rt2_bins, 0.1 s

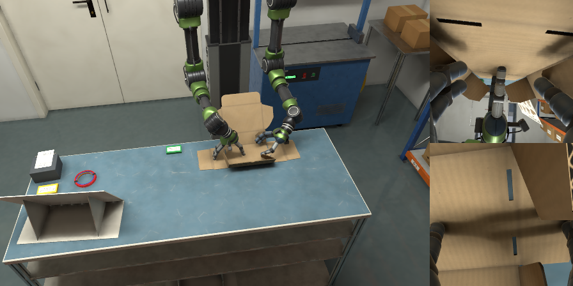R 461 -96 815, 1 0 -100, -3 -100 0, 126, tips 0 -75 145, 12 76 146, -12 76 146. L 460 70 842, 0 -82 -57, 100 0 0, 75, tips 0 46 146, 12 -46 147, -12 -47 147. Base. Camera 1649 -311 2055, -72 9 -69, 15 99 -3

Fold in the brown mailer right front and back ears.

0 128 128 128 128 128 128 16 128 128 128 128 128 128 128 128 128 128 128 128 128 128 128 87 128 129 128 128 128 128 128 128 128 128 128 128
